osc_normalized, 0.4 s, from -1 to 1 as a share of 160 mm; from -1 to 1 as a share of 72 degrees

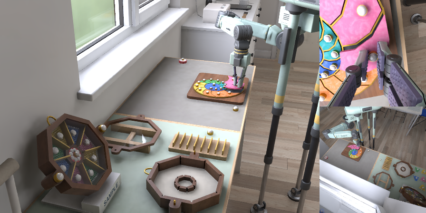R 210 323 64, -1 0 -100, -86 -51 0, 13. Base. Camera -1047 1415 756, 79 -42 -45, -47 -88 0

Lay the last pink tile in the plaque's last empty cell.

[-0.006, 0.004, -0.070, 0.000, 0.000, 0.000, 1.00, 0.000, 0.000, 0.000]
